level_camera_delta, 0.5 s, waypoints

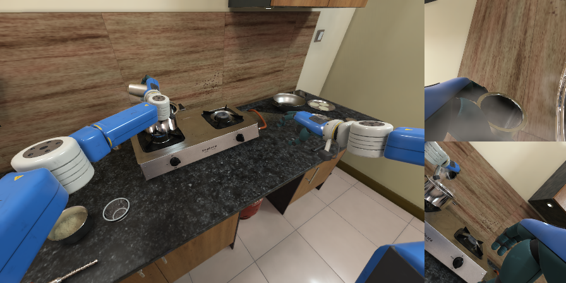R 260 335 467, -24 84 49, -36 -55 75, 58, tips 15 10 124, 21 83 125, 4 83 125. L -304 280 708, -74 41 54, -14 69 -71, 53, tips 16 -12 124, 21 -79 125, 4 -81 125. Base. Head -9 38. Camera 1419, 0 62 78, 100 0 0

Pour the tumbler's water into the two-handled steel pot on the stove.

R500500500500500500501t500499500i500500500m500500499 L498503500501500490485t500485498i500509499m500506499 B500500500 E500500
